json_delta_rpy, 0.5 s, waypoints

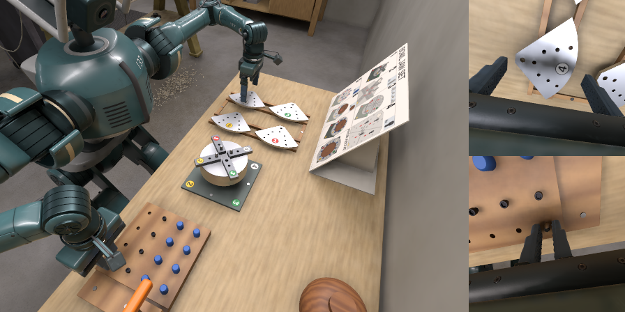R 288 -336 41, 0 0 -100, 0 -100 0, 16. L 331 365 58, 0 1 -100, 1 -100 -1, 110. Base. Camera 592 -429 617, -24 62 -75, 91 41 5

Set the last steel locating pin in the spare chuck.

{"right": {"grip": 0.00}, "left": {"position": {"x": 0.0, "y": 0.0, "z": -0.1}}}
